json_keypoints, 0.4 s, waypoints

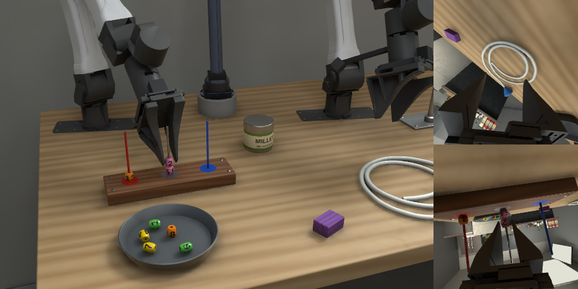R 358 -128 859, 76 30 -58, -36 93 0, 23. L 323 300 910, 54 -1 -84, -56 74 -37, 75. Camera 1150 -116 1277, -89 9 -45, 10 99 -1
{"right": {"points": [266.7, -163.4, 928.5, 365.5, -147.7, 858.8, 349.8, -107.4, 859.0]}, "left": {"points": [258.2, 300.9, 1011.2, 296.0, 334.9, 892.6, 349.2, 264.3, 927.3]}}

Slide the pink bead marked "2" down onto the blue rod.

{"right": {"points": [266.7, -163.3, 931.4, 363.2, -142.3, 861.6, 351.9, -113.2, 861.5]}}
